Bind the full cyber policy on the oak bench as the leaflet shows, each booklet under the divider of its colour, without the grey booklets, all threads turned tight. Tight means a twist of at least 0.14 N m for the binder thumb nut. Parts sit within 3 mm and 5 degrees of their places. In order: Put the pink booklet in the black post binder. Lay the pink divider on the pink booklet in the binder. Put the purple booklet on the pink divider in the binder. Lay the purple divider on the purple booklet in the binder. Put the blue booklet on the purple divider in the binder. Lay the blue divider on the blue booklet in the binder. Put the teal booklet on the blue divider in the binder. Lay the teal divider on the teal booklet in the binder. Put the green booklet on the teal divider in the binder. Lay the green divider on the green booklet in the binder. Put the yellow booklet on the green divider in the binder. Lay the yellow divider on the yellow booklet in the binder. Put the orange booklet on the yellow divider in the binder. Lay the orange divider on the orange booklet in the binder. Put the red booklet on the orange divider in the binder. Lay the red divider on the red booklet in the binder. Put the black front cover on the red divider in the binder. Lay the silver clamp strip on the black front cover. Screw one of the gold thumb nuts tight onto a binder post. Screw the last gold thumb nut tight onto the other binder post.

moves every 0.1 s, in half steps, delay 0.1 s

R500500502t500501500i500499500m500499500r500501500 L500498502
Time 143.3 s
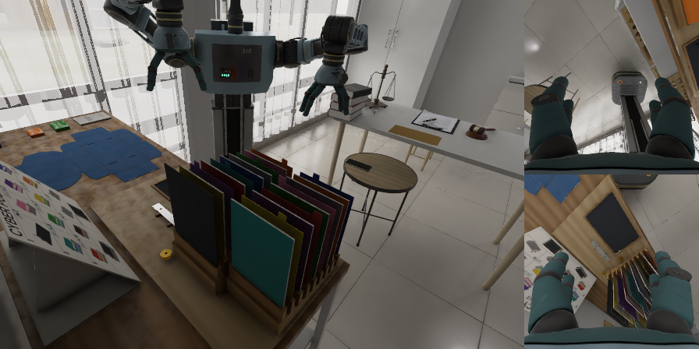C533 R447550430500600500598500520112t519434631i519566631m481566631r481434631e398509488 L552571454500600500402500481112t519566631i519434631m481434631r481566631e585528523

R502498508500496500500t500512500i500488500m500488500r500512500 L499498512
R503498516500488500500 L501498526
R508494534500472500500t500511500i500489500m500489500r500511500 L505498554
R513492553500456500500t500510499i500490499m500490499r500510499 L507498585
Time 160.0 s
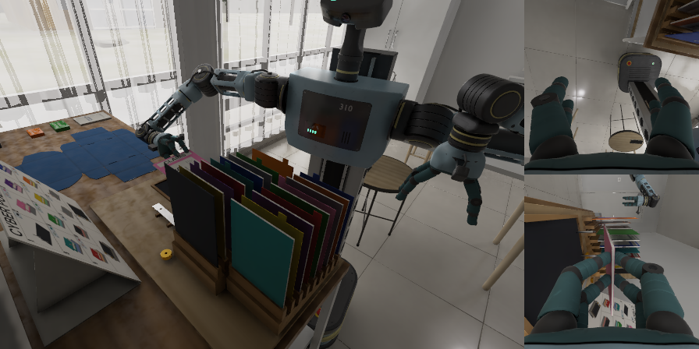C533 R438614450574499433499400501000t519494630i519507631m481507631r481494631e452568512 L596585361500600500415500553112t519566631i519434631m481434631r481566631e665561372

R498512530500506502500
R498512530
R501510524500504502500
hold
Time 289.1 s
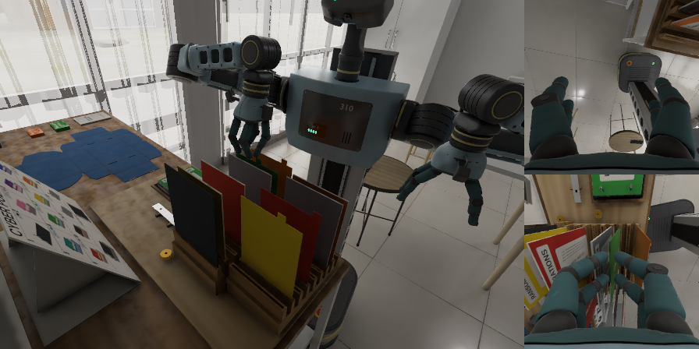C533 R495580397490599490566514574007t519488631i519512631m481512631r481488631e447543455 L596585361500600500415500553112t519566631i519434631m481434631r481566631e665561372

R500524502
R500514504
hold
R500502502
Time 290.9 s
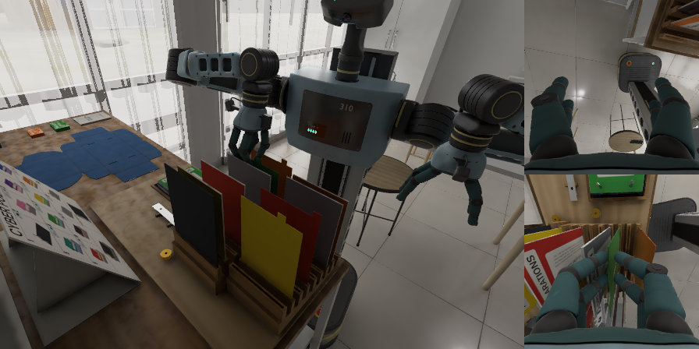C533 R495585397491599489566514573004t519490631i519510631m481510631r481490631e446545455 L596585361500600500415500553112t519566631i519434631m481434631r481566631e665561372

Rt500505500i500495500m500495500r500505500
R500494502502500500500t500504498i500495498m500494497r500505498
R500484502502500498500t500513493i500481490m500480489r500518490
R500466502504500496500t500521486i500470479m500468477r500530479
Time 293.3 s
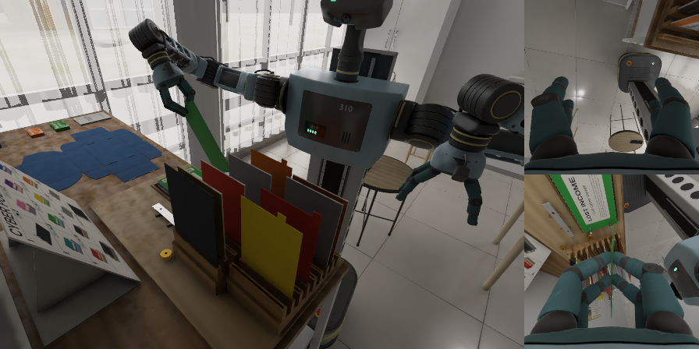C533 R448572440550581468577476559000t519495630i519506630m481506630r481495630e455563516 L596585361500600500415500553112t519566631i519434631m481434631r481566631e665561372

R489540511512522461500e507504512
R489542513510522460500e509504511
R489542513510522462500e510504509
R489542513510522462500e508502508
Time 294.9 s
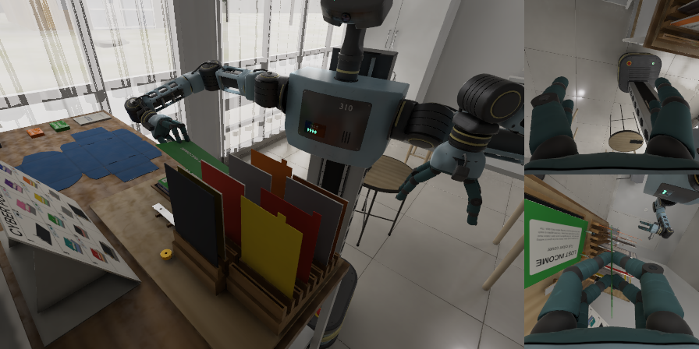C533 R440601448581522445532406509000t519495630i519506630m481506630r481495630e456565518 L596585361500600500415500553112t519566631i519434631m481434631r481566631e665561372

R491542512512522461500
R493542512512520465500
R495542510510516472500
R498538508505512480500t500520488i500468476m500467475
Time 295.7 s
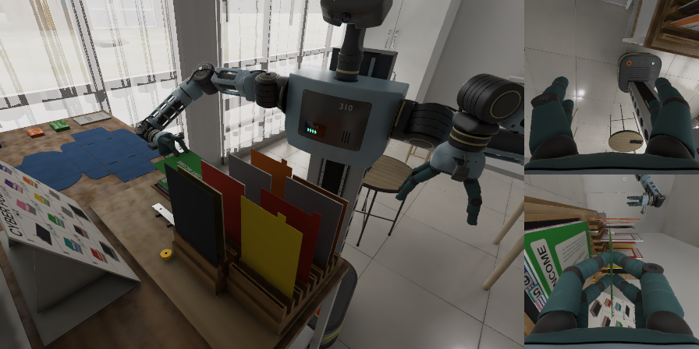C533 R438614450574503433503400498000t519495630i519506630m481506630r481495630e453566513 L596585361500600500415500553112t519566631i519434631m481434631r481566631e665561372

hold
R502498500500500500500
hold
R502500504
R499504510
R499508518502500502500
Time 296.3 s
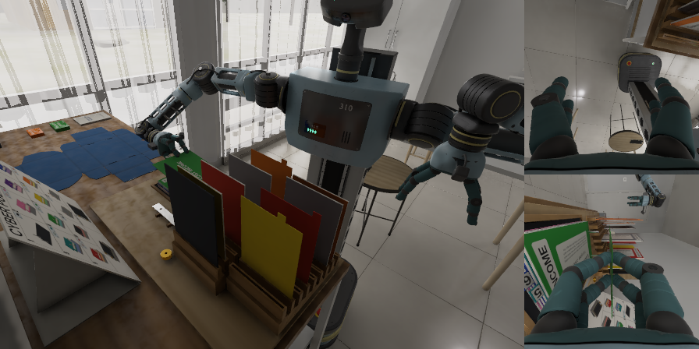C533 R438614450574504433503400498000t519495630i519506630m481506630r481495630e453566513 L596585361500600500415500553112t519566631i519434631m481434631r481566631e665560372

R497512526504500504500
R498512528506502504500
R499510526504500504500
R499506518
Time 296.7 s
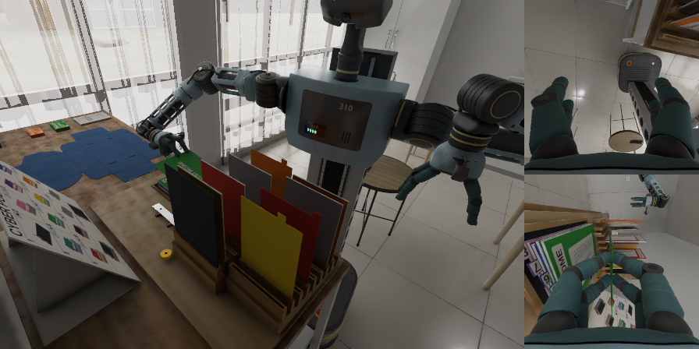C533 R437616454574507433505400495000t519495630i519506630m481506630r481495630e453566513 L596585361500600500415500553112t519566631i519434631m481434631r481566631e665560372

R499504510
R502518504
R502542502
R502550500
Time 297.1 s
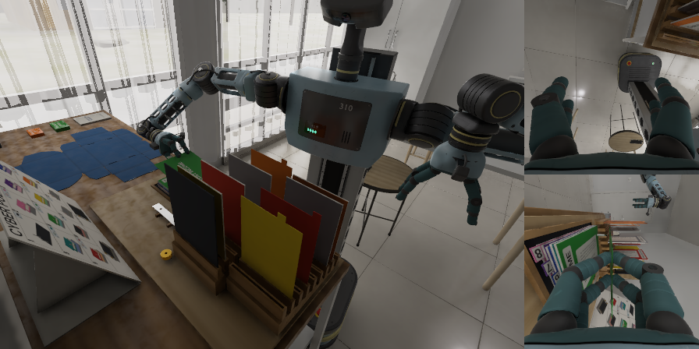C533 R437619456574507433505400495000t519495630i519506630m481506630r481495630e453566513 L596585361500600500415500553112t519566631i519434631m481434631r481566631e665560372

R502536500
hold
hold
R502498502502500502500
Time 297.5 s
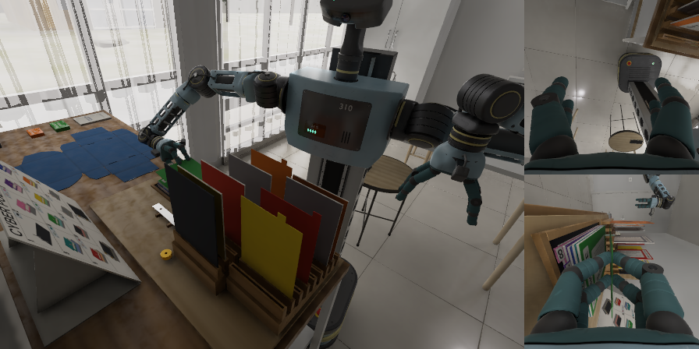C533 R437625456574507433505400495000t519495630i519506630m481506630r481495630e450569508 L596585361500600500415500553112t519566631i519434631m481434631r481566631e665561372

hold
hold
hold
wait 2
R504498500
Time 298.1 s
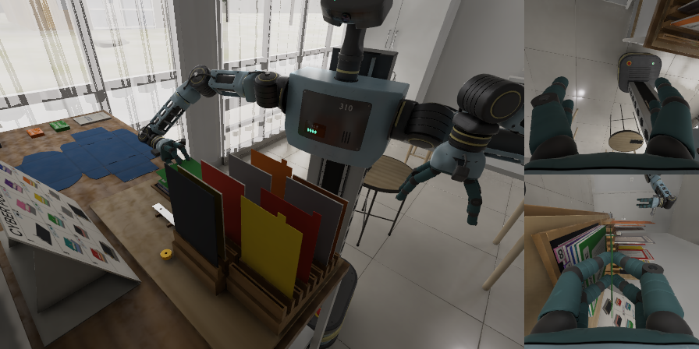C533 R437625456574508433506400494000t519495630i519506630m481506630r481495630e450568509 L596585361500600500415500553112t519566631i519434631m481434631r481566631e665560372

hold
hold
hold
R502502500
R502506500
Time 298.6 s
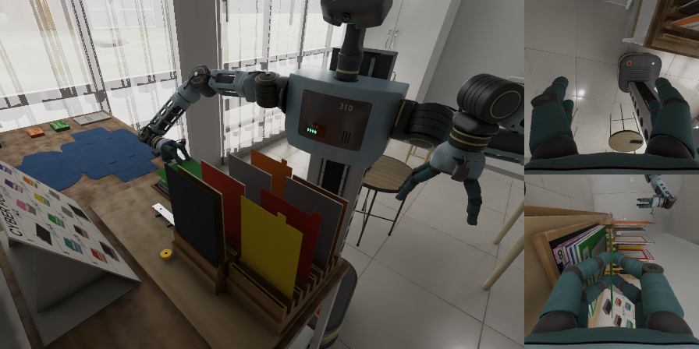C533 R437624456574508433506400494000t519495630i519506630m481506630r481495630e450568509 L596585361500600500415500553112t519566631i519434631m481434631r481566631e665560372

R502506500
R502504502502500502500
R502502502
hold
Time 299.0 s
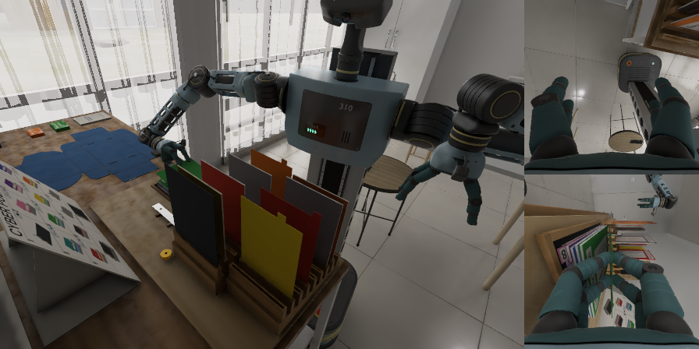C533 R437626456574509433506400494000t519495630i519506630m481506630r481495630e450569508 L596585361500600500415500553112t519566631i519434631m481434631r481566631e665560372

hold
Rt500515492i500474483m500473482r500524484
Rt500505498i500490496m500490496r500509496
Rt500499500i500501500m500501500r500499500
Rt500497500i500503500m500503500r500497500
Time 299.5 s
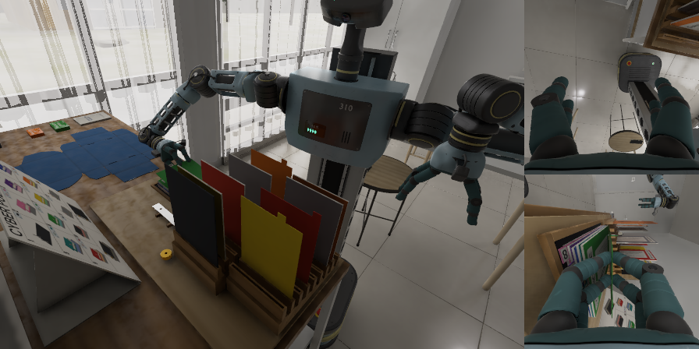C533 R437626456574510433507400493000t519494630i519507631m481506631r481494630e450568509 L596585361500600500415500553112t519566631i519434631m481434631r481566631e665560372

Rt500497500i500503500m500503500r500497500
Ri500502499m500502499
hold
hold
hold
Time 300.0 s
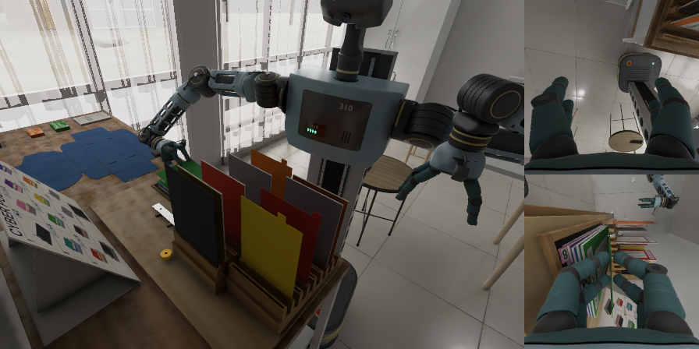C533 R437626456574510433507400493003t519491631i519510630m481510630r481491630e450568508 L596585361500600500415500553112t519566631i519434631m481434631r481566631e665560372

R502500500504500504500
R502498500509500511500
R504498498517500521500
R506496498524500529500
R508496498528500534500
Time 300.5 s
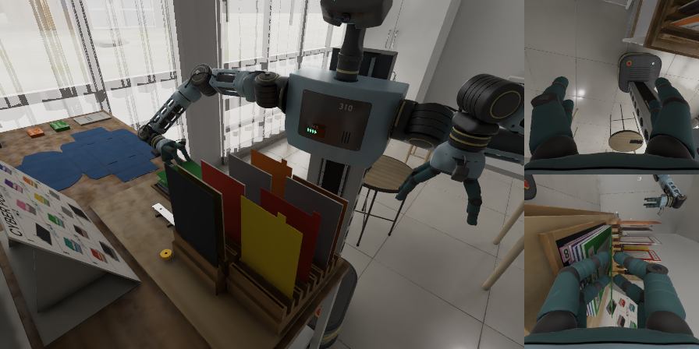C533 R437626455573517434512401488003t519491631i519510630m481510630r481491630e452567511 L596585361500600500415500553112t519566631i519434631m481434631r481566631e665560372

R506496498532500536500
R502496500530500536500
R496496506528500534500e530488536
R483496517521500525500
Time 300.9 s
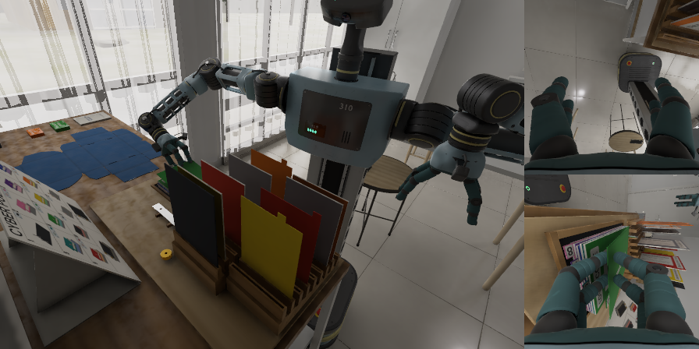C533 R438626455567543440532410471003t519491631i519510630m481510630r481490630e458563520 L596585361500600500415500553112t519566631i519434631m481434631r481566631e665560372

R470494528513500517500
R464484532
R467470526502496506500
R482448497499488510500t500499500i500500501m500501501r500499500
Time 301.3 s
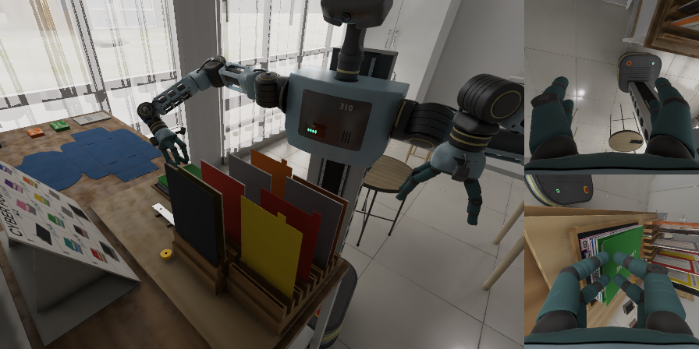C533 R433626459561557445543418462003t519491631i519510630m481510630r481490630e461562523 L596585361500600500415500553112t519566631i519434631m481434631r481566631e665560372

R500428462499478518500t500498500i500501501m500502501r500498500
R518416429499468526500
R529412407498462534500
R534412396498458538500i500501500
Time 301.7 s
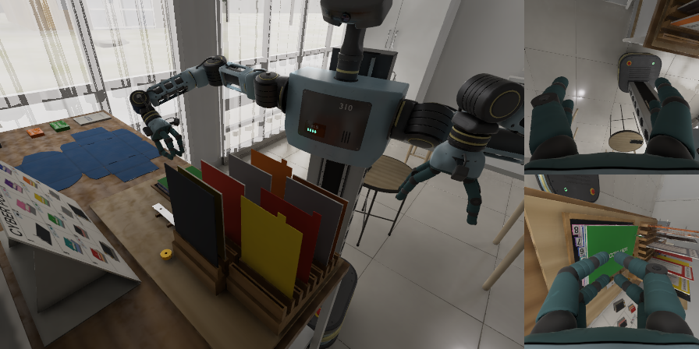C533 R431615455561563452554423467005t519489631i519511631m481511631r481489630e460561522 L596585361500600500415500553112t519566631i519434631m481434631r481566631e665560372

R536414394496456538500r500499501
R536414394496454538500
R536414394496454538500
R536416394496456538500
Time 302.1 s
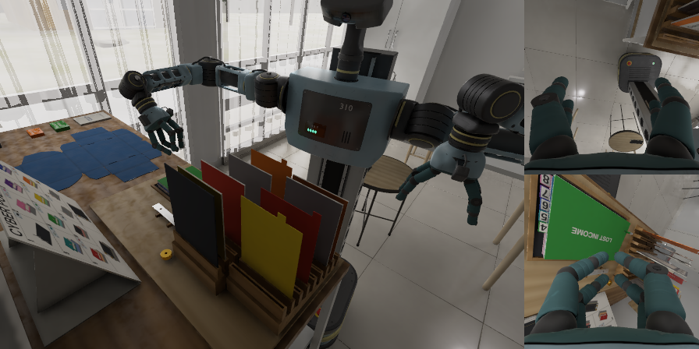C533 R437600437555576467577438486007t519489631i519512631m481512631r481488631e454561515 L596585361500600500415500553112t519566631i519434631m481434631r481566631e665560372

R536416394496456538500
R538416394496456538500t500499501
R538414394496456538500e465478374
R538416394496456538500e475464364
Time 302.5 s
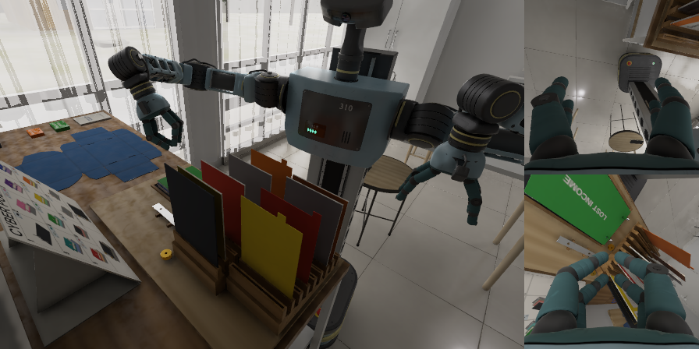C533 R442585418543588480590458510007t519488631i519512631m481512631r481488631e444562497 L596585361500600500415500553112t519566631i519434631m481434631r481566631e665560372

R538416396496456538500e489454365
R540418396498456538500e505440368
R542422396496456538500e521422379
R548436396496456540500e534414392
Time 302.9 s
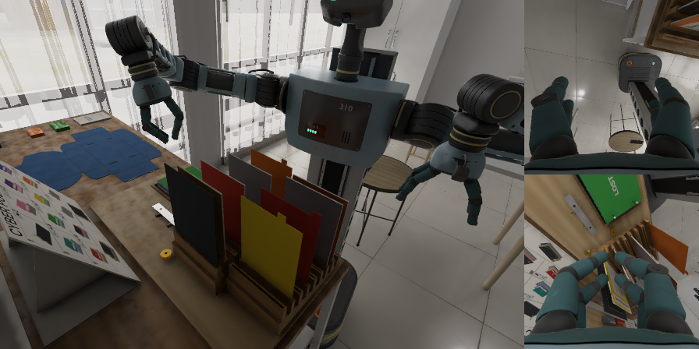C533 R448571399527596488591479536008t519488632i519512631m481512631r481488631e441554473 L596585361500600500415500553112t519566631i519434631m481434631r481566631e665561372

R558454397496456540500e545412404
R568478396496458540500e553426411
R576498398496458538500e555446413
R573522408496464532500
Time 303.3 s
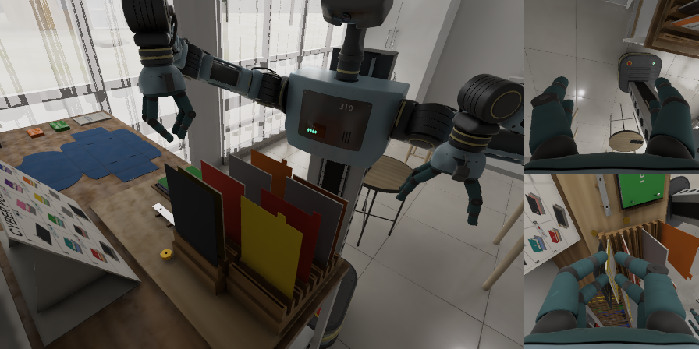C533 R457562380506599492580500559008t519488632i519512631m481512631r481488631e448539454 L596585361500600500415500553112t519566631i519434631m481434631r481566631e665560372

R566542423497472524500
R547556448495484514500
R530562470
R513556489
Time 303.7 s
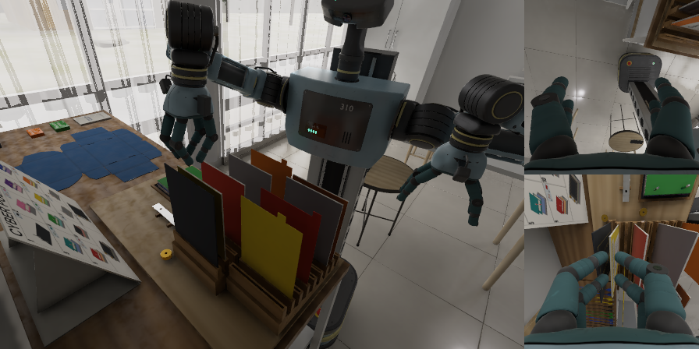C533 R469567365491599491567513573008t519488632i519512631m481512631r481488631e456536441 L596586361500600500415500553112t519566631i519434631m481434631r481566631e665561372

R504546498
R500532502
R500522502
hold
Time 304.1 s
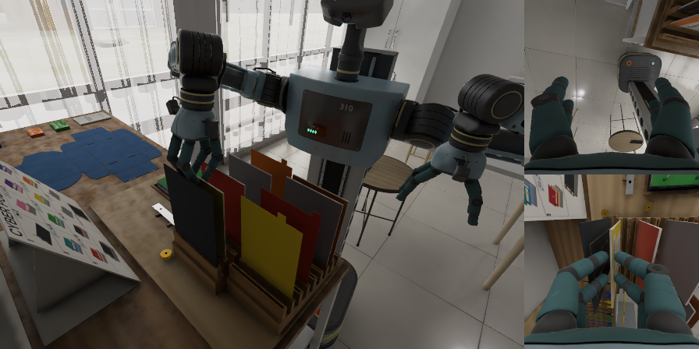C533 R470576363490599489566514573008t519488632i519512631m481512631r481488631e455539441 L596585361500600500415500553112t519566631i519434631m481434631r481566631e665561372

hold
hold
hold
Rt500506500i500496501m500495500r500505500
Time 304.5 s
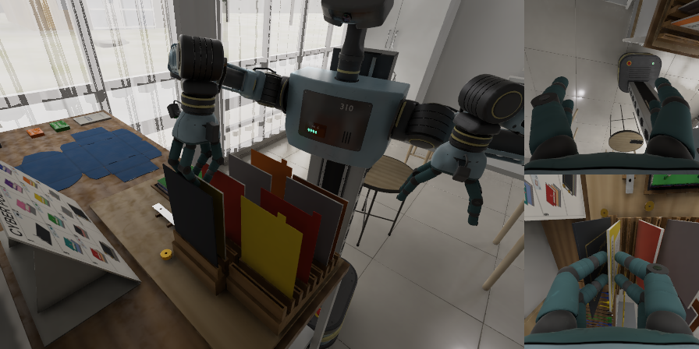C533 R471577363490599489566514573007t519488631i519512631m481512631r481488631e454540441 L596585361500600500415500553112t519566631i519434631m481434631r481566631e665561372

hold
Rt500506500i500496500m500495500r500505500
R500500504t500502499i500499499m500499499
Rt500510495i500485493m500485493r500514493
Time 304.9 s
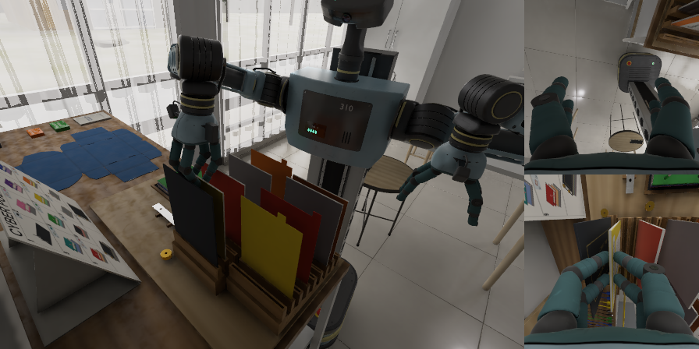C533 R470577363491599489566514573001t519492632i519509632m481509632r481491632e454540441 L596586361500600500415500553112t519566631i519434631m481434631r481566631e665561372

Rt500519489i500472483m500472483r500526483
Rt500524484i500464474m500464474r500534474
Ri500466475r500533476
R500492502502500500500m500466475
